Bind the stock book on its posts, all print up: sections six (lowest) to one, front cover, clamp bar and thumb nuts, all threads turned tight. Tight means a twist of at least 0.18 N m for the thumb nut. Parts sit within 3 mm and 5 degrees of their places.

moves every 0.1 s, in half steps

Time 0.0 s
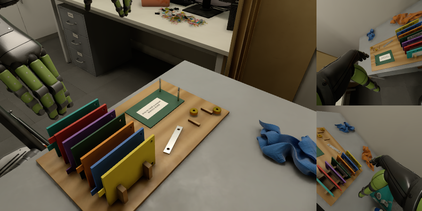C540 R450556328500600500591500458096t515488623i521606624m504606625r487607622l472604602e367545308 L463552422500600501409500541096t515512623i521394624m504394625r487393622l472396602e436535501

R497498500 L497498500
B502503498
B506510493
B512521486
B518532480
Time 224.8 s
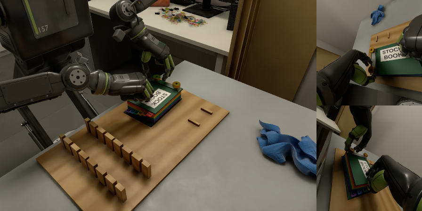C540 R490610392541590514585456529000t521544580i517551625m506544574r490540567l477539560e385571338 L499606421500600500402500520038t515480624i524427625m506427625r490460566l479461560e519540486

L502504499
Lt500496500i500505500m500505500
Lt500496500i500505500m500505500
Li500505500m500505500
Lt500496500i500505500m500505500
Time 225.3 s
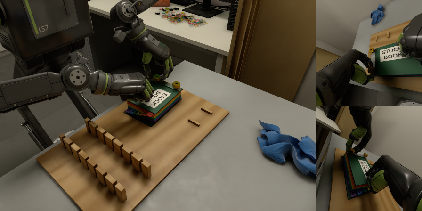C540 R490610392541590514585456529000t521544580i517551625m506544574r490540567l477539560e385571338 L499607421500600500402500520025t515475624i524435625m506435625r490460566l479461560e519540485

Lt500496500i500505500m500505500
Lt500501500i500505500m500505500
Li500505500m500502500
L500500500500502500500t500492498i499503499m500503498
L497500500501510502500t501479494i499507497m500507496r500499498l500500498
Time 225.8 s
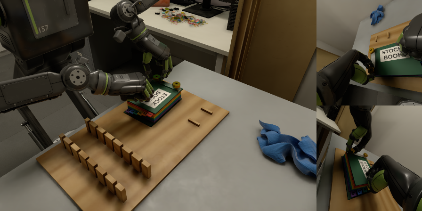C540 R490610392541590514585456529000t521544580i517551625m506544574r490540567l477539560e385571338 L499607421500600500402500521019t515474624i524440626m506439625r490460566l479461560e519540486

L496498501502520499500t503469489i498512495m499512494r500500497
L498498501500534500500t503469488i498514494m499513493l501500497
L498498501500546500500i497515494m499514494r500500497l501499497
L498498501500556500500i497516494r500500497e503494564
L497498500500562500500t500471489r500500497l500500498
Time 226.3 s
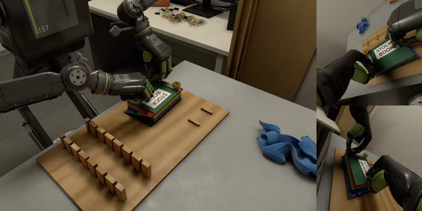C540 R490610392541590514585456529000t521544580i517550625m506544574r490540567l477539560e385571338 L499607421500600501418500557015t520470624i524438625m505441624r490460561l479460555e519540496

L497496500500558500500i497517493r500500497l500500498
L497496500497552500500t496473489l500500498
Ri499503500 L499496498498540501500t494474489i497518493r500499497l500499498
R497514497 L496496498500528500500t491474489m501510495l500499498
R497514497 L496496498500516500500
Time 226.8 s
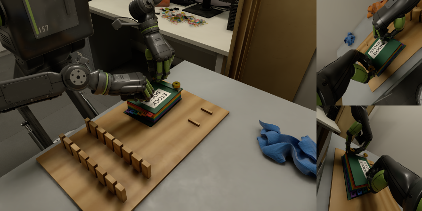C540 R490610392541590514585456529000t521544580i517550625m506544574r490540567l477539560e385571338 L499607422500600501444500583013t523468623i525438625m505443624r490459557l479460552e518541508

hold
Lt489474489m501509495r499499499l500499499
Ri499504501
L496496498500502500500
L495496497500510500500t490473488m500510495r500498499
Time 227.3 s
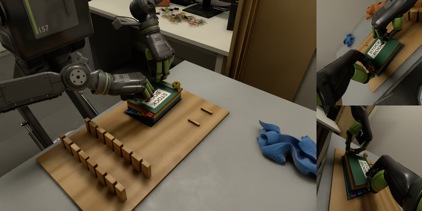C540 R490610392541590514585456529000t521544580i517550625m506544574r490540567l477539560e385571338 L499607422500600501446500584014t520469624i525438625m505442624r490458556l478458551e518541509

L496496498498520501500e495494512
L496496498498528501500
L497496497500530500500t491473489
L497496497500520500500
hold
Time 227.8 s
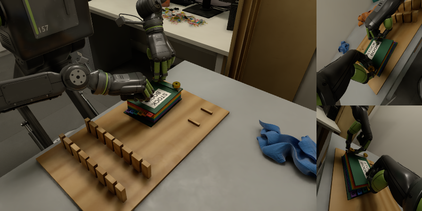C540 R490610392541590514585456529000t521544580i517550625m506544574r490540567l477539560e385571338 L499607422500600500463500593014t518469624i525439625m505442624r490457556l478458551e517540513

Ri499503500
hold
Lt492472488
L496496498500506500500
L497496497500514500500
L497496497500520500500
L497496500500520500500
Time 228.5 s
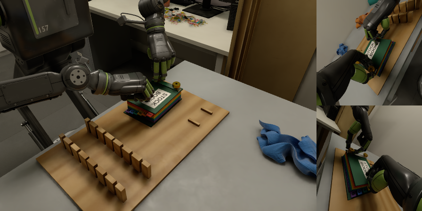C540 R490610392541590514585456529000t521544580i517550625m506544574r490540567l477539560e385571338 L499607421500600500471500596014t517470624i525438625m505442624r490457556l478458551e517540515

Ri499504501 L496496498500514500500
hold
Lt492472488i495519492
hold
L499498498500500500500
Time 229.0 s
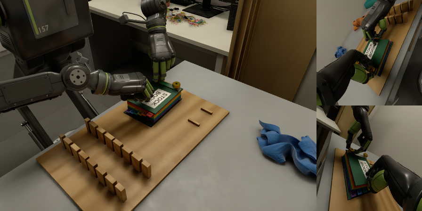C540 R490610392541590514585456529000t521544580i517550625m506544574r490540567l477539560e385571338 L499607421500600500476500597015t517470624i523438626m505442624r490457556l478458551e517540515

hold
hold
Ri500502500
Lt493476491i498517494m501509496
L497498500500496500500t496490497i499507498m501504498
L496498498500486500500t500501500i500499500m500499500
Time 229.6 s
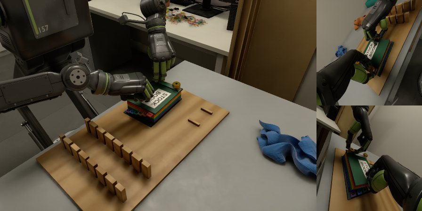C540 R490610392541590514585456529000t521544580i517550625m506544574r490540567l477539560e385571338 L499607422500600500472500596016t517470624i523437626m505442625r490457556l478458551e517541515

L496498498500480500500t500503500i499497500m500497500
L496498498500478500500t500504500i499495500m499495500
Ri499504501 L497496500500478500500t499511500i500488499m500485500r500502504l500500502
L497494500500480500500t499510500m501484500l500501503
L500486500500482500500t499506500i501494500m502488500r500502507l501503504
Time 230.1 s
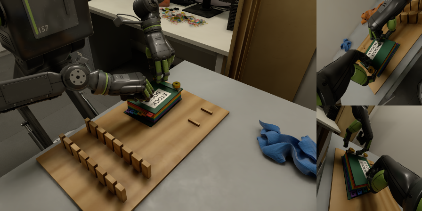C540 R490610392541590514585456529000t521544580i517551625m506544574r490540567l477539560e385571338 L498606421500600499454500589041t516481624i523425625m505426625r490459559l478459553e518541512

Ri499502500 L500478500500482500500t499501500m502497500l501502505
L500472500502482499500l500500503
L500468500503482500500r500500502l500500503
L500476500500488500500r500500502
L498490501500494500500r500500502l501501502
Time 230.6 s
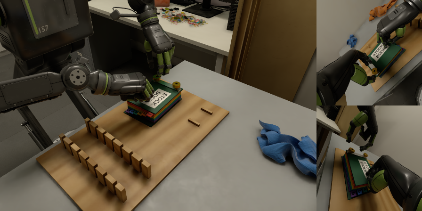C540 R490610392541590514585456529000t521544580i517550625m506544574r490540567l477539560e385571338 L499600421500600500442500582041t515481624i523425626m506425625r490459565l478461558e518538510

Lr500500502
hold
hold
L503500497500494500500
Ri499503500 L505500496500486500500e502492487
L508500493500478500500
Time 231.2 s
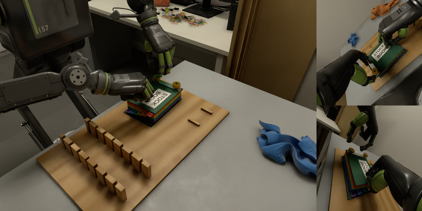C540 R490610392541590514585456529000t521544580i517550625m506544574r490540567l477539560e385571338 L499600421500600500438500578041t515481624i523425626m506425625r490459566l479461559e518537508

L511500491500470500500
L515500487500458500500
L519500486500450500500
L521502484500442500500e500488436
L524502482501434502500e497488426
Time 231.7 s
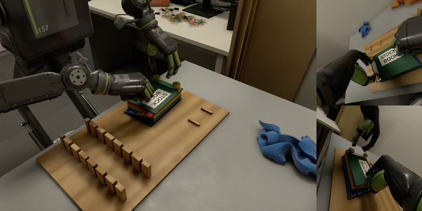C540 R490610392541590514585456529000t521544580i517550625m506544574r490540567l477539560e385571338 L504600418500600500412500548041t515481624i523425626m506425625r490459566l479461559e519536495

L525500480501430502500e493494422
L525502480500430500500e492502427
L525502483502430499500e489506430
L525500483500432500500e487506437
L522500483500440500500e484494445
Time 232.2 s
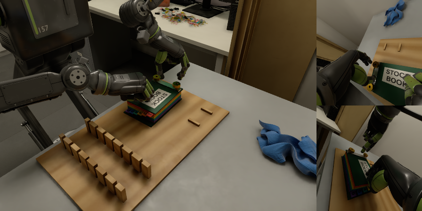C540 R490610392541590514585456529000t521544580i517551625m506544574r490540567l477539560e385571338 L511601413499600500401499485041t515481624i523425626m506425625r490459566l479461559e516536477

L519500486500446500500e482486452
L516500488500456500500e483484459
L515500492500464500500e484482466
L510500496500474500500e487488476
L506498498500482500500
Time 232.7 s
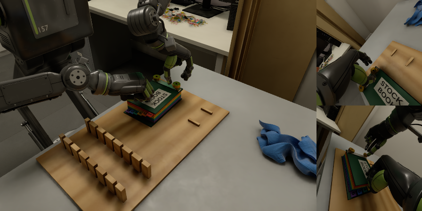C540 R490610392541590514585456529000t521544580i517551625m506544574r490540567l477539560e385571338 L515601410500600500414499448041t515481624i523425626m506425625r490459566l479461559e512532467

hold
L502498499500498500500
L500500500
hold
hold
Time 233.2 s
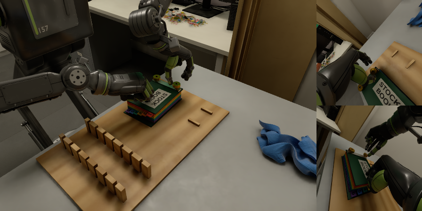C540 R490610392541590514585456529000t521544580i517551625m506544574r490540567l477539560e385571338 L516601409500600500416500445041t515481624i523425626m506425625r490459566l479461559e512532466

L498506501
L498514501500498500500
L498518501
L498516501
L498510501
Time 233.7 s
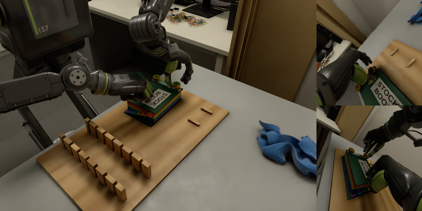C540 R490610392541590514585456529000t521544580i517551625m506544574r490540567l477539560e385571338 L515605409500600500417500444041t515481624i523425626m506425625r490459566l479461559e512534465

hold
hold
L500500500500500497500t500497501i500504500m500503501
Lt500496501i500506500m500504501
Lt500495500i500506500m500504500
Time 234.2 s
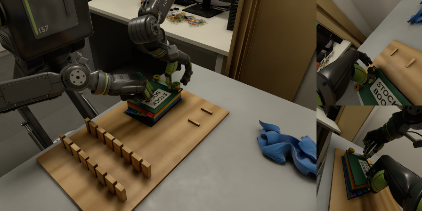C540 R490610391541590514585456529000t521544580i517551625m506544574r490540567l477539560e385571338 L515606409501600500417501444034t515478625i524430626m506428626r490459566l479461559e512535464

Lt500494500i500506500m500506500
Lt500494500i500506500m500506500
Lt500495500i500506500m500505500
Li500506500m500506500
L500500503500502500500t499500500i500506500m500506500
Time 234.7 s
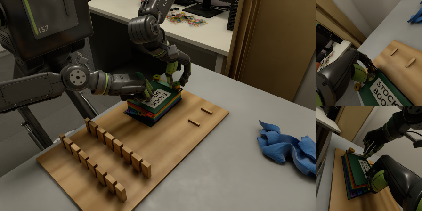C540 R490610391541590514585456529000t521544580i517551625m506544574r490540567l477539560e385571338 L515606409501600500417501444021t516473625i524438626m506436626r490459566l479461559e512535464

L500500503500512500500i500506500m500505500
L500498503500524500500i500507499
L498498501500538500500t500487497i499504498m500504498r500500499
L498500501500552500500t501477493i498508496m499507496r500500497l500499498e509486532
L498498501500564500500t502470489i497511495m499511494l501500497
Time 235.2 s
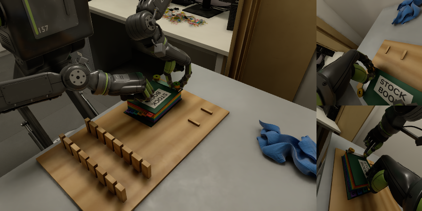C540 R490610392541590514585456529000t521544580i517551625m506544574r490540567l477539560e385571338 L515606409501600500403501475017t516472625i524441625m506439625r490459564l479461558e513533469

L500498503500572500500t502472490i498513495r500500497l501500497
L501498504500576500500m500512495r500500497l501499497
L501496504500576500500r500500497l500500498e514492570
Ri500502500 L501496504500576500500t500474490r500500497l500500498
L501496504499576498500r500500497l500500498
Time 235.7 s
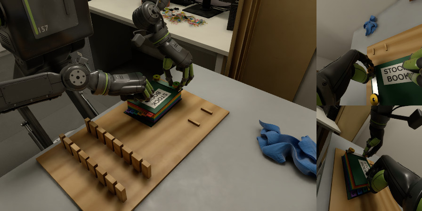C540 R490610392541590514585456529000t521544580i517551625m506544574r490540567l477539560e385571338 L515606409500600500410500543016t517471624i525441625m507439625r490460560l479461554e517531486

L502496506499576498500e505502573
L502496506500576500500t500474491i497514495r500499497l500499498
L502496506500578500500
L504496505500576500500
Ri499502500 L504496505500570500500
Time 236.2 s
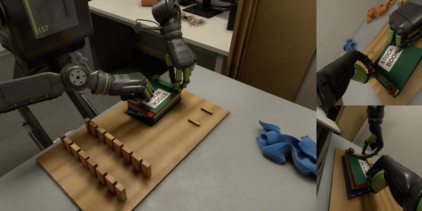C540 R490610392541590514585456529000t521544580i517551625m506544574r490540567l477539560e385571338 L515606409500600501459500591016t517470624i525440626m507438626r490459557l479460552e518533502

L504496505500566500500t499475491i496515494m499513494r499499499l500499499e497496524
L504496505499562498500
L505496503499562498500
L505496503500562500500
L505496503500566500500
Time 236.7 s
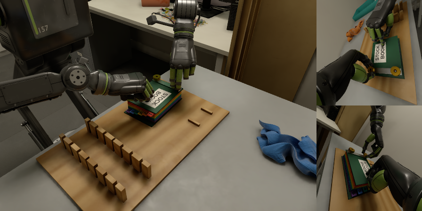C540 R490610392541590514585456529000t521544580i517552626m506544574r490540567l477539560e385571338 L514606410501600500517500599016t517470624i524440626m506438626r490458556l478459551e518536505

Ri500501500 L505498503500570500500
L505498503500574500500
L505496503500576500500
Ri500500499 L504498502503576500500
L503498503503576500500e500514436
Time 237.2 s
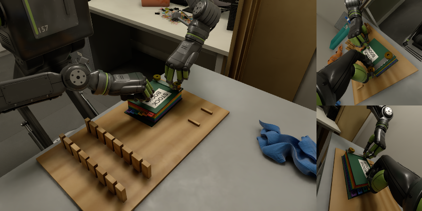C540 R490610392541590514585456529000t521544580i517551625m506544574r490540567l477539560e385571338 L514606410501600500576499565016t516470624i524440626m506438626r490458556l478459551e520547497

L503498503500576500500
L503498503500578500500
L501498502502578499500e490506421
L501498502502576499500
L501498502503576500500
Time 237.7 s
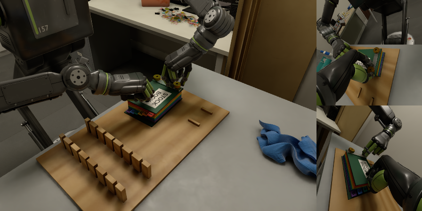C540 R490610392541590514585456529000t521544580i517551625m506544574r490540567l477539560e385571338 L515606410501600499600499501016t515470624i524440626m506438626r490458556l478459551e518549478

L500498503503576500500e478498429
L498498501502570499500
Ri500500499 L498498501502560499500
L498498501502546499500
L498498501502532499500
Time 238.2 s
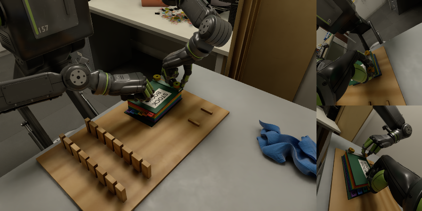C540 R490610392541590514585456529000t521544580i517551625m506544574r490540567l477539560e385571338 L515606410501600500586499448016t514470625i524441625m506438625r490458556l478459551e513549464

L498498501500516500500
hold
hold
L498498501500496500500t502481494i498510497m499510496r500499500
L498498501500490500500t501493499i499503499m500504499
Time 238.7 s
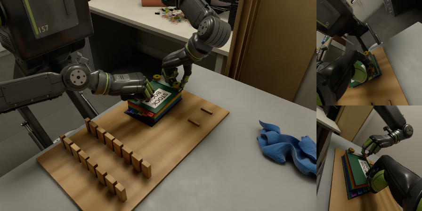C540 R490610392541590514585456529000t521544580i517551625m506544574r490540567l477539560e385571338 L515606410500600500584500446016t514471625i524441625m506438625r490458556l478459551e513549463

L498496501500482500500t500501500i500499500m500499500r500501500
L498494501500472500500t500503500i500497500m500497500r500501500e508496515
L498496501500456500500t501504500i500495500m500495500
L500496500500440500500t501510499i501485499m500488499r500500503l500500503
L500498500500428500500t501507500i500488500m500490500r500501504l500501503e519498558
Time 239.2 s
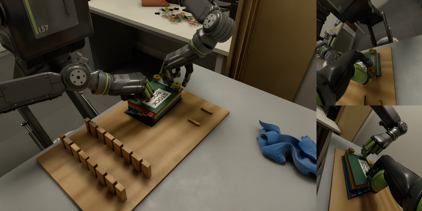C540 R490610392541590514585456529000t521544580i517551625m506544574r490540567l477539560e385571338 L515605410500600500599500483033t515479625i524431625m506429625r490459558l478459552e516549470

L500498500500418500500t500504500m500494500r500501508l501502506
L498498501498414501500l500501504
L500496500498414501500t500499500m500501500l500500503e514490586
L500498500500414500500r500500502l500500502
L499496498499414498500l501501502
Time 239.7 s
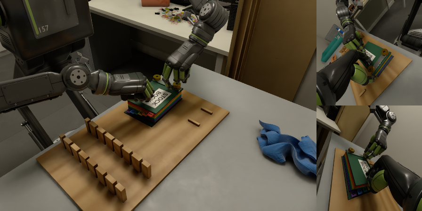C540 R490610392541590514585456529000t521544580i517551625m506544574r490540567l477539560e385571338 L515606410500600501581499558039t515480625i524426625m506426625r490460565l478460558e520547490

L497498500497414500500r500500501l501501502
L500496500497416500500e496470562
L500498500498420501500
L499496498498424501500e491452529
L497498497500430500500
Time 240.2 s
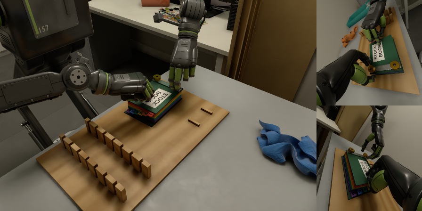C540 R490610392541590514585456529000t521544580i517550625m506544574r490540567l477539560e385571338 L515606410501600500521500598038t515480625i524426625m506427625r490460566l479461559e519539505

L497496497500436500500
L496498498500440503500e494474500
L497498500498440501500
L498498501500436500500
L499496498500434500500
